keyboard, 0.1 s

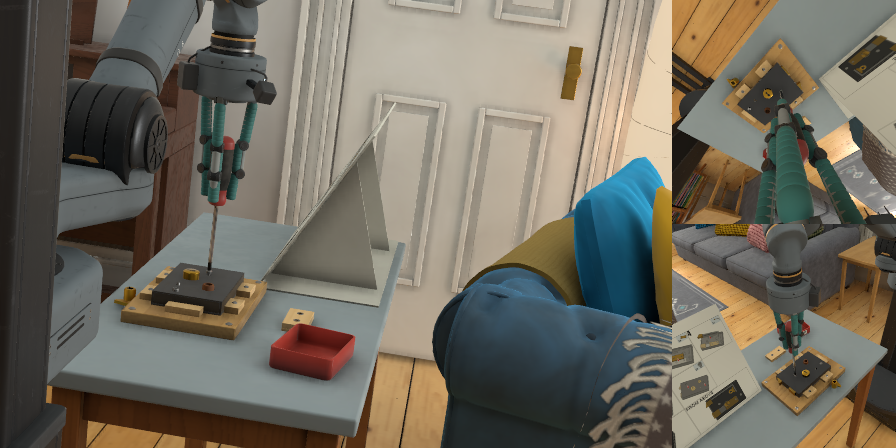R -129 361 1572, -1 100 0, 13 0 99, 28. Camera 529, 3 24 97, 99 -12 0

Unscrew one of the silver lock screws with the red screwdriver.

> d1 r4 w1 q3 x28
